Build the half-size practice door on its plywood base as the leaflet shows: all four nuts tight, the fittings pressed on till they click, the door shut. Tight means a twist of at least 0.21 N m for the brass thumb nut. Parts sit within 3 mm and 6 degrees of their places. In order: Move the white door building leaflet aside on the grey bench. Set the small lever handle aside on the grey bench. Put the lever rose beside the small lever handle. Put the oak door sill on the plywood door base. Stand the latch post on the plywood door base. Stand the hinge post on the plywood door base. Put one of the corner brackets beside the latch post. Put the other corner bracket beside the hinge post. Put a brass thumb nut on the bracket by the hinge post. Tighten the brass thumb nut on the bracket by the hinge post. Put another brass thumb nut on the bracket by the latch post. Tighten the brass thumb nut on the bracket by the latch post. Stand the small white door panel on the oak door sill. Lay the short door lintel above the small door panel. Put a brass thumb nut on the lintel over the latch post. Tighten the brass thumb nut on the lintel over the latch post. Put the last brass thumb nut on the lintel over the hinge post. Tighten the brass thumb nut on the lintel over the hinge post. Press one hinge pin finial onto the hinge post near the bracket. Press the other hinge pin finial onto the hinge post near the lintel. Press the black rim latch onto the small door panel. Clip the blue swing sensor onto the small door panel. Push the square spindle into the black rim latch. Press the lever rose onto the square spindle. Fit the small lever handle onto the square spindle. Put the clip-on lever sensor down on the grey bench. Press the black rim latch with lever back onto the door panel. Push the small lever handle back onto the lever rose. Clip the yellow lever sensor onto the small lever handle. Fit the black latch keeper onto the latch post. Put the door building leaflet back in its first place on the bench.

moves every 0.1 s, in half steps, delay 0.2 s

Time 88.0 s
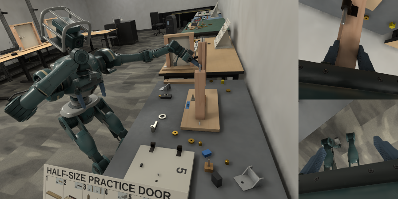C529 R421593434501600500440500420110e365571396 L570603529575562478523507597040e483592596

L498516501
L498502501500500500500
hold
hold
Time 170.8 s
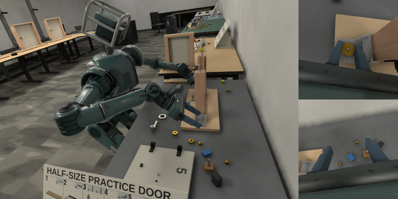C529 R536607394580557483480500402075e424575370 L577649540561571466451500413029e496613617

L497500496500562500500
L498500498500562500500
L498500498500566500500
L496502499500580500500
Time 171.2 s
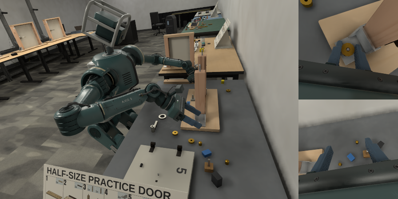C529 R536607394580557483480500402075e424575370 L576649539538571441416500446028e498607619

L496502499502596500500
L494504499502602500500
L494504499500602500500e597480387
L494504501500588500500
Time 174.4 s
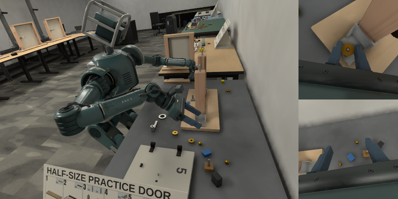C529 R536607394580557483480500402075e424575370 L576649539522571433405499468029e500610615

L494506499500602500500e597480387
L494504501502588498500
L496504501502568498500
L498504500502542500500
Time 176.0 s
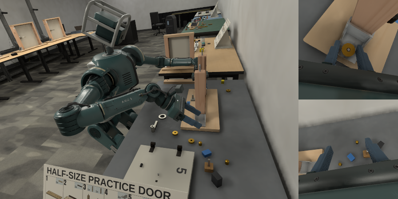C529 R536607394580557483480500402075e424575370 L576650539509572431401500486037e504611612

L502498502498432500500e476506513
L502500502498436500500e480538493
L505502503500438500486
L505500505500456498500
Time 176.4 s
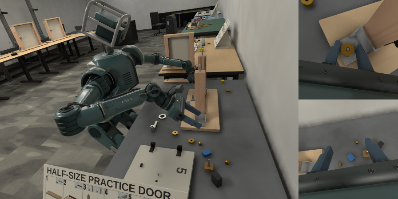C529 R536607394580557483480500402075e424575370 L577649539545571447424500435037e497607619

L503498504500480498500
hold
hold
L500498498500514500493
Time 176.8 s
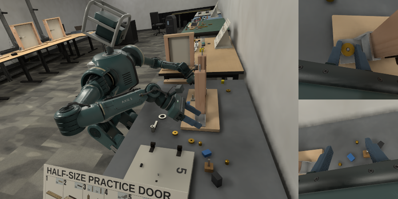C529 R536607394580557483480500402075e424575370 L577649540561571463448500415029e495614617

L498500498500534500504
L497500496500552502500
L497500496500562502500
L498500498500566500500
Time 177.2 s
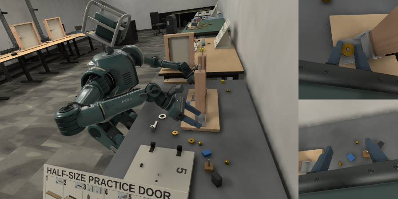C529 R536607394580557483480500402075e424575370 L577649540556571456438500421029e495611618

L496500499500570498500
L496500499502576498500
L496500499502584500500
L494500499500590500500
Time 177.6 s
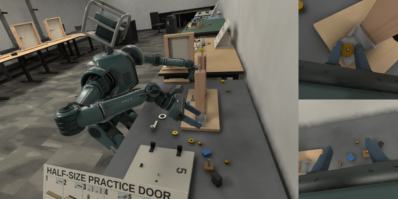C529 R536607394580557483480500402075e424575370 L576649539528571435409499460029e499609617

L494500499500586498500
L494500499500568500500e564486429
L496500501502542500500
L500500502502518500500
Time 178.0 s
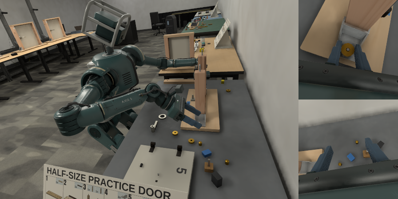C529 R536607394580557483480500402075e424575370 L575649539484571431402499521029e513613602

L500500502
hold
hold
L500502502500522500500
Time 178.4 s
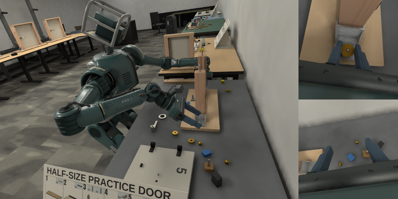C529 R536607394580557483480500402075e424575370 L574649539472571435408499539029e518611596

L498502502502538500500
L498502500502528500500
hold
hold
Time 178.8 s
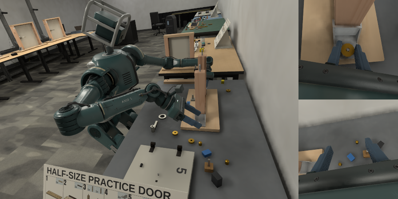C529 R536607394580557483480500402075e424575370 L574649539462571441415498553029e522610591

L500502500500502500500
hold
L500502500500512500500
L498502500500530500500
L498502500500532500500
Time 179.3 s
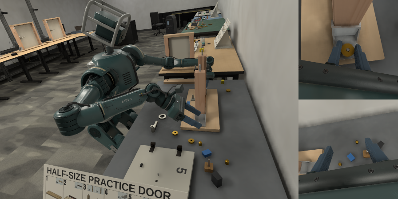C529 R536607394580557483480500402075e424575370 L574649539460571442417498555029e523609589

L500502500500518500500
hold
hold
hold
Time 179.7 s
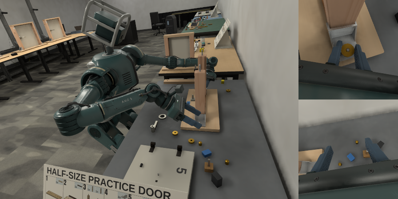C529 R536607394580557483480500402075e424575370 L574649539451571449427498569029e527606581

L500502500502500498514
L500502500502500498509
L500500500500500500500
hold
hold
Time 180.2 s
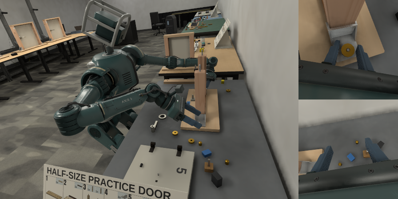C529 R536607394580557483480500402075e424575370 L574649539451571450427498569038e527607581

hold
R504510511499502504500 L510488508
R508522523495504507500 L518476519
R513536538492504512500 L524462530
R513546550491506518479 L523454538502498500500
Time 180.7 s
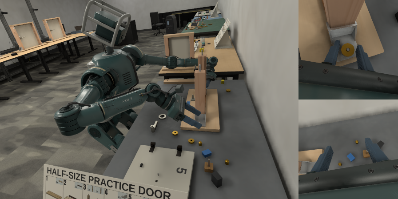C529 R536607395579558483479499402075e426575370 L574648540451571450427498569038e528606581

R510560563498514521500 L514456542512484498500
R502568569504520522500 L500466543524468498500
R488574565512526522500e586504523 L482474546530456495500
R471576554518530521500e570508526 L471478544530452495500
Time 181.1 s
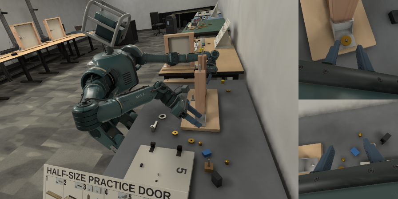C529 R539617405571566475474492404061e441573372 L579639547454573450424496565038e529600582

R462572539518532521500 L466478545528448495500e434490604
R460564528518532519500 L464478545527444493500
R465550519515526516500 L462478548523442492500
R474534513510518510500 L464476547521442492500
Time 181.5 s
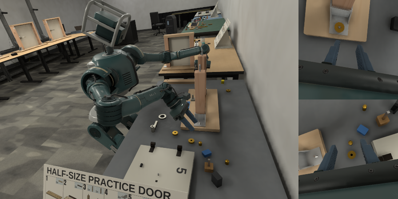C529 R534633417553579470455497411054e457575377 L574634557474586455406489533038e517600604

R487516506505508505500 L466476547517440491500
R496506503502502502500 L466476549514440489500
L466476549510440488500
L471476550508440486500
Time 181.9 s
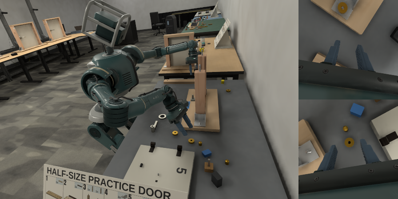C529 R528641420542586470443500418054e460578379 L566630567499593464401495488038e501593621

L475476551503440485500
L477478553501440484500
L483478554498440480500
L488478557494440479500e422438506
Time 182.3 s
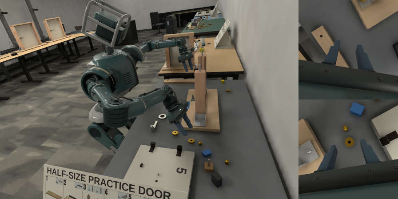C529 R528642420542586470443500418054e460579379 L559624578524594475416507445038e483577631

L494478558492442477500
L499478559489444476500
L503478562487444474500
L510478563485446472500
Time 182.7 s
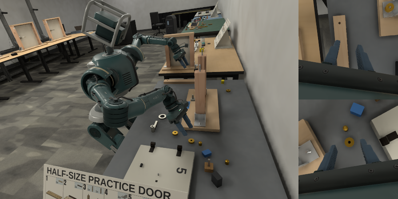C529 R528641420542586470443500418054e460578379 L556620590547587488450515415038e466563633

L514480565480448471500
L518480564480452469500
L516482554483460473500
L513488540486470480500
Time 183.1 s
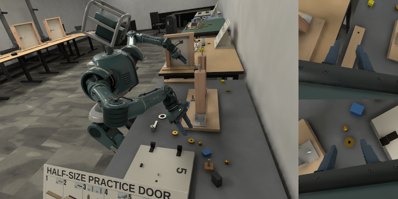C529 R528641420542586471443500418054e460578379 L558615604566575502491511401038e455557632

L508494523492484489500
L503498508
hold
hold
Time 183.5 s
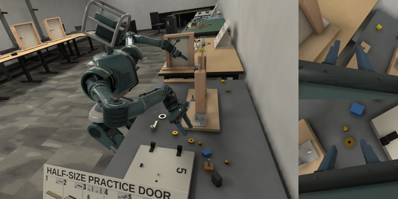C529 R528641420542586471443500418054e460578379 L561612613576565511514500401038e451559632

hold
hold
L500500502
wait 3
R504510497
